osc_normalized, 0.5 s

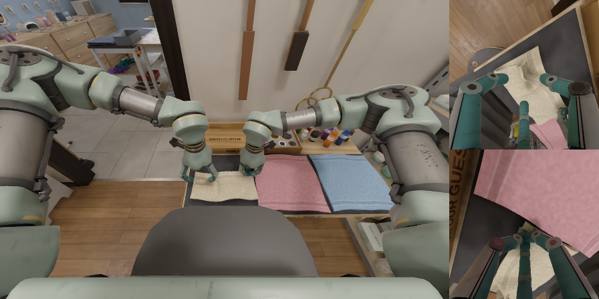R 435 -97 23, 0 0 -100, -100 0 0, 0, tips 0 -3 147, 5 5 146, -5 5 147. L 387 82 85, 1 0 -100, 100 0 1, 60, tips 0 38 146, 33 -19 146, -33 -19 146. Base. Head 0 49. Camera 104 0 541, 66 0 -75, 0 -100 0

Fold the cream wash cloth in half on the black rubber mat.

[0.000, 0.000, 0.000, 0.000, 0.000, 0.000, 0.39, 0.000, 0.000, 0.000, 0.000, 0.000, 0.000, 0.000, 0.000, 0.000, 0.009, 0.024, 0.015, 0.000, 0.000, 0.000, 0.16, 0.000, 0.000, 0.000, 0.000, 0.000, 0.000, 0.000, 0.000, 0.000, 0.000, 0.000, 0.000, 0.000, 0.000]
